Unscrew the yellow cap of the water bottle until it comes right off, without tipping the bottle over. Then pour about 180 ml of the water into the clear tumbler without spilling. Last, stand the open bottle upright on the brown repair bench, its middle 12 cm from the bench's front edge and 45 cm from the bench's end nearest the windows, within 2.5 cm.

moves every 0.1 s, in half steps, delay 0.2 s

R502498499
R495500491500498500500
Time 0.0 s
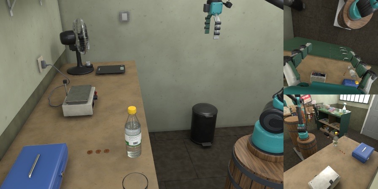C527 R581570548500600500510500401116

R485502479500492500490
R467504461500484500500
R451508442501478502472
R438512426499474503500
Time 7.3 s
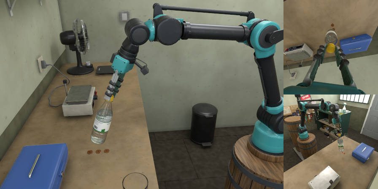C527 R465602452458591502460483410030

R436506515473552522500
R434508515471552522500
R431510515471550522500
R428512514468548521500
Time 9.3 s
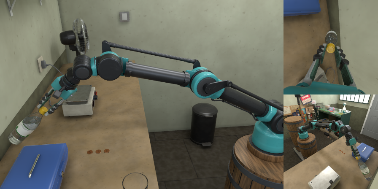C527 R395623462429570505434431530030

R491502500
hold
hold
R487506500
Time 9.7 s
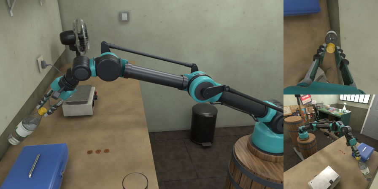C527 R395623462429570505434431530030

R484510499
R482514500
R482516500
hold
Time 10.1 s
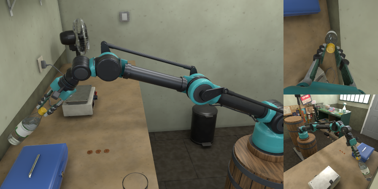C527 R395623462429570505434431530030

hold
R484510499499500507500
R494508501
R499510503498498510500
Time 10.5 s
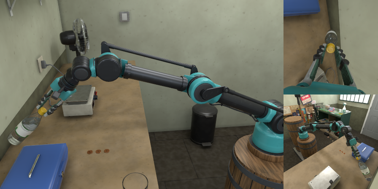C527 R395623462429570505434431530030

R504512503499498512500
R503514501499500512500
R498514501500500509500
R496510500499500507500
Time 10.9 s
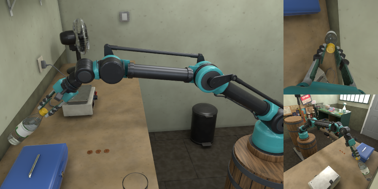C527 R396624462426567504437428530030

hold
hold
hold
R487510500
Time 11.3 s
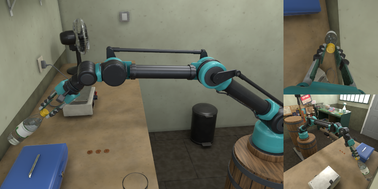C527 R397625462424565504439427530030

R482512500
R478516500
R475520499
hold
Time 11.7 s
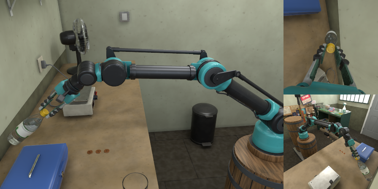C527 R396625462425566504439427531030

R473520500500498504500
R473520500507492505500
R473522500516486505500
R475522499523480506500
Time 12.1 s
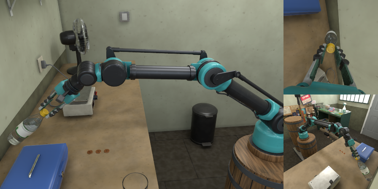C527 R396625462424565505439427530030

R475522499530474505500
R475522499538468505500
R475522499547460505500
R476524497559450506500
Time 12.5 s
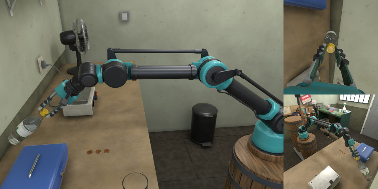C527 R396625462422563505438422508030

R477524498569442508500
R475522499578436508500
R476522501581432509500
R476520501581432509500
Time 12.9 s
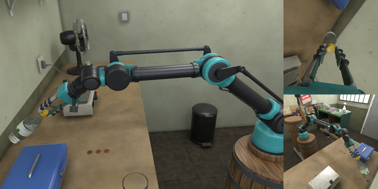C527 R396625462419558505447430452030

R476520501581432509500
R478518500581432509500
R478516500581432509500
R479514499580432507500
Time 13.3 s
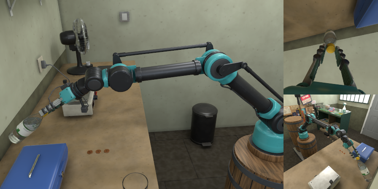C527 R397626462416554499485474405030

R482514500581432506500
R484512499581434506500
R487512500581434506500
R487510500582436508500
